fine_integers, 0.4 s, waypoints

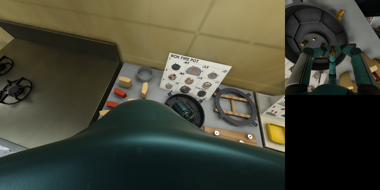R 211 -251 124, 0 0 -100, 9 100 0, 12, tips 0 -14 150, 13 7 150, -12 7 150. Base. Camera 89 -1 802, 41 -1 -91, -2 -100 0
21064,-25060,12421,1415,31375,-66,1175,0,-1435,15011,1258,726,14975,-1183,683,14985,0,0,0

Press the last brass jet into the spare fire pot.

21077,-25056,12431,1415,31379,-66,0,0,160,14115,-538,-871,13486,516,-716,13691,3,0,0
